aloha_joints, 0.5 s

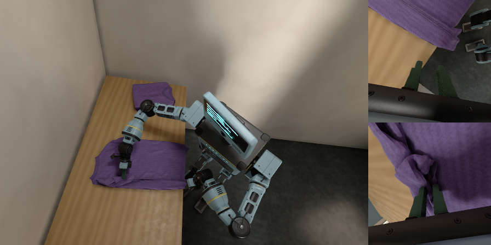R joints 78 69 -75 92 92 -39 -116, 548 -382 25, 43 38 -82, -62 -53 -58, 13. L joints 105 18 -94 130 66 -84 -7, 325 -11 123, 16 -20 -97, -85 47 -24, 30. Torso joints 427. Base. Camera 836 125 1436, -52 -30 -80, -66 73 16
[1.834, 0.312, -1.633, 2.263, 1.153, -1.462, -0.123, 0.27, 1.364, 1.198, -1.307, 1.605, 1.606, -0.678, -2.027, 0.12, 0.427, 0.000, 0.000, 0.000]

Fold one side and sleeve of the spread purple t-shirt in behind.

[1.834, 0.312, -1.633, 2.263, 1.153, -1.462, -0.123, 0.27, 1.360, 1.192, -1.307, 1.596, 1.608, -0.675, -2.032, 0.00, 0.427, 0.000, 0.000, 0.000]
